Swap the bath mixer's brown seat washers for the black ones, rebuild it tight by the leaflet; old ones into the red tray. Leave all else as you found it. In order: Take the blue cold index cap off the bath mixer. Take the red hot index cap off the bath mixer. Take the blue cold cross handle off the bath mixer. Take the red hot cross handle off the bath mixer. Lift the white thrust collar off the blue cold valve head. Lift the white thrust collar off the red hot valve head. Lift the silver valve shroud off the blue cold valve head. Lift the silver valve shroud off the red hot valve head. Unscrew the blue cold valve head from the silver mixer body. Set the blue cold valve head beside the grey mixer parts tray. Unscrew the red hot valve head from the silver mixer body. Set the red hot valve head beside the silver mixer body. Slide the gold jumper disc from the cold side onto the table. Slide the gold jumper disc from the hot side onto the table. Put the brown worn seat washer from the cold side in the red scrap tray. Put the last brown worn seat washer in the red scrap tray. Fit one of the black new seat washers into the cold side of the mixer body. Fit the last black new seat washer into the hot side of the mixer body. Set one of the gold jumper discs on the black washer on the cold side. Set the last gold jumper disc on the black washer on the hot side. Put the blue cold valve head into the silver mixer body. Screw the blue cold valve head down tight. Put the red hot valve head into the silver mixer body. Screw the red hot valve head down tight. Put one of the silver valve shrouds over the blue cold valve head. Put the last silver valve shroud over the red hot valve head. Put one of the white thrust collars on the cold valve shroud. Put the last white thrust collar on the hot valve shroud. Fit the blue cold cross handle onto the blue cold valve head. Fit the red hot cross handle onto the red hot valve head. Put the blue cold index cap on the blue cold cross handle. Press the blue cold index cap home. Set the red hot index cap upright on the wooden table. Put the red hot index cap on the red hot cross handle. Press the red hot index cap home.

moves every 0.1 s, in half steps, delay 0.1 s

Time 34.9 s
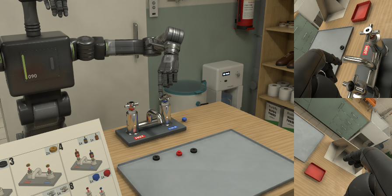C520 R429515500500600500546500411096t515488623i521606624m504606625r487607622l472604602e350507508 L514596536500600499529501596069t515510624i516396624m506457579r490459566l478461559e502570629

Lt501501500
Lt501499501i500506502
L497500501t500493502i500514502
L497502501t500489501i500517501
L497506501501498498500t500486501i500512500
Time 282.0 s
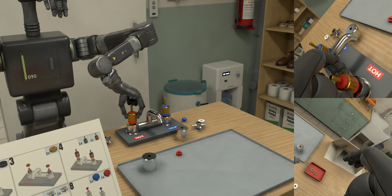C520 R429516499500600500546500411096t515488623i521606624m504606625r487607622l472604602e350507509 L481615518500600500400500492026t515473624i524430625m505433625r490460561l479460555e496547580

L497498501500616500500t502474491i498514496m500511496r500499497l500499498
L496498499500614500500t502471489i498516495m500512495l500500498
L494496501499612502500t502470488i498517495m500513495l500499498e519524610
L494496501499604502500r500499499
L494498501499594502500t503471489
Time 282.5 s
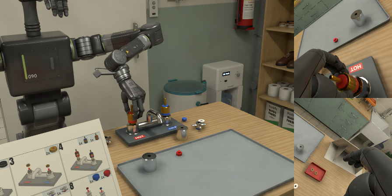C520 R429516500500600500546500411096t515488623i521606624m504606625r487607622l472604602e350507509 L481615519500600501441500581026t515472624i523430625m505433625r490459557l479459552e503551607

L493498500499584502500m501514495r499499499
L492498502502578501500
L492498502502576501500
L492498502501576503500t505471489m500515494r500498499
L492496502501574503500
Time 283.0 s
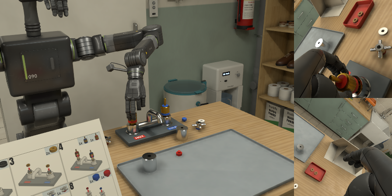C520 R429516499500600500546500411096t515488623i521606624m504606625r487607622l472604602e349507508 L481615518501600500512500599026t513472624i523431625m506432625r490458556l478458551e504555617

Re503500502 L492496502502578501500e504534472
L492496502502588501500
L491498503503602502500
L491496503503610502500
L491496503503610502500t504476492i499513497m500512496
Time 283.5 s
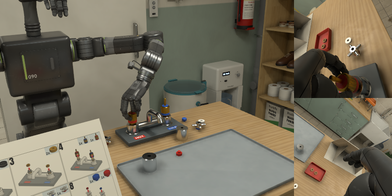C520 R429516499500600500546500411096t515488623i521606624m504606625r487607622l472604602e349507509 L481615518502600499576499564026t514473624i523431625m506433625r490457556l478458551e504561608

L491496503503574502500t502490498i500505499m500504499
L491496506503524502500t500500499i500499500m500499500
L493496507502462501500t500500499i499498500m500498500
L494498506502416501500t500500499i499497500m500497500
L495496504502396501500t501500500i500497500m500498500e508490579
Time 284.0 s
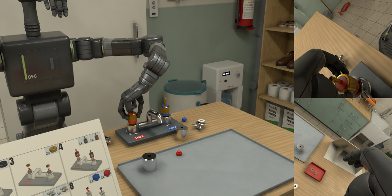C520 R429516499500600500546500411096t515488623i521606624m504606625r487607622l472604602e349507509 L481615518501600499596499529030t513476624i524430625m506431625r490457556l478458551e504563599

L494496501502398501500t501504500i500495500m500496500r500501501l500500501
L494496501501404503500t501505501i500497500m500496500r500502504l501502503
L494498501501412503500t501503500i501500500r500501503l501502505
L496498499500418500500t501501500i500502500m500501500r500502506l500501503
L496498499500420500500i500501500m500501500r500501504
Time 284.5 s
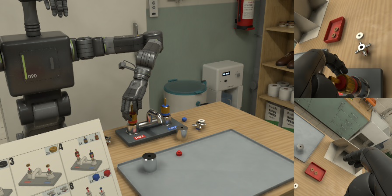C520 R429516500500600500546500411096t515488623i521606624m504606625r487607622l472604602e349507509 L481615519500600500540500592040t514480624i524426625m506425625r490458559l479460554e504561616

L496498502500420500500m500501500r500500504l500500502
L497498501500418500500r500500502
L498496499498412499500r500500502
L498496499498406499500r500500502l500500502
L498498499501398498500r500500502e497482421
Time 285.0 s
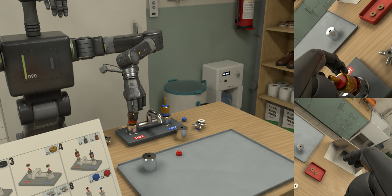C520 R429515500500600500546500411096t515488623i521606624m504606625r487607622l472604602e349507509 L480615519500600500469500595038t514480624i524427625m506426625r490459564l478460557e504560614

L498498499501390498500
L498498499501386498500
L497498501501384498500m500501500l501501501e474488387
L496498502503386499500t501495500i500506500m500506500e464484390
L496496502503384499500t501489500i500511500m500512500e459470402
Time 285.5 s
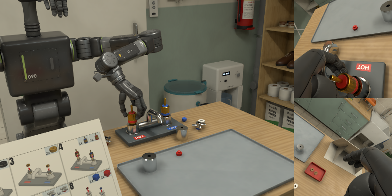C520 R429516499500600500546500411096t515488623i521606624m504606625r487607622l472604602e350507509 L481615518500600499404500529038t514480624i524427625m506427625r490459566l478461559e501556590

L496498502503412499500t500489500i500512500m500512500
L496496502503452499500t500498500i500501499m500501499
L496500502502510501500t502488497i498505498m500506496r500500498l500500499e501496503
L496500502502568501500t503476492i498511496m499511494r500500497l500500497
L496498502502604501500t503470489i498516495m499515493r500500497l501500497
